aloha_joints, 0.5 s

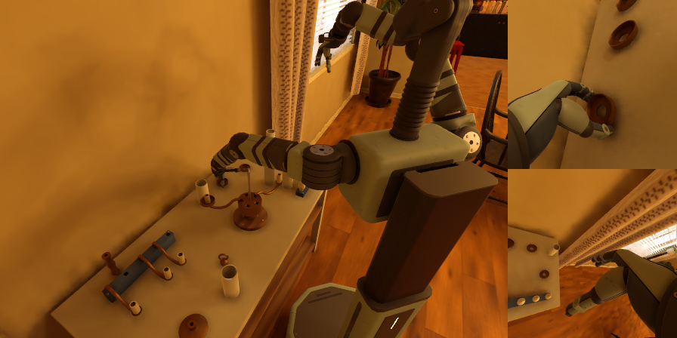R joints 148 -7 56 54 73 -38 -30, 554 -12 1331, 0 0 -100, 100 0 0, 81, tips 13 -11 103, 20 89 104, 5 90 105, -9 34 55. L joints 84 35 20 47 -6 -10 -39, 617 434 794, -1 1 -100, -100 0 1, 55, tips 12 -4 105, 20 -72 105, 5 -71 105, -8 -34 55. Torso joints 792. Base. Camera -432 515 1642, 78 -18 -60, -25 -97 -2
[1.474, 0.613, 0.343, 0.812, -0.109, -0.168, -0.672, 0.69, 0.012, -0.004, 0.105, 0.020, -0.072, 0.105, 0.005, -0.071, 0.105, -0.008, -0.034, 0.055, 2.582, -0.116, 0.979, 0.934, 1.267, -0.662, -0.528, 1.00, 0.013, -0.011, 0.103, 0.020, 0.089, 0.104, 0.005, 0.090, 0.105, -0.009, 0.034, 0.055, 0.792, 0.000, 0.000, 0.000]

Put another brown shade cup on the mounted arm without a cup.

[1.598, 0.652, 0.271, 0.946, -0.176, -0.198, -0.783, 0.47, 0.014, -0.031, 0.101, 0.019, -0.058, 0.104, 0.005, -0.060, 0.103, -0.008, -0.034, 0.051, 2.583, -0.114, 0.981, 0.938, 1.268, -0.660, -0.527, 1.00, 0.013, -0.010, 0.103, 0.020, 0.089, 0.104, 0.006, 0.090, 0.105, -0.009, 0.034, 0.056, 0.792, 0.000, 0.000, 0.000]
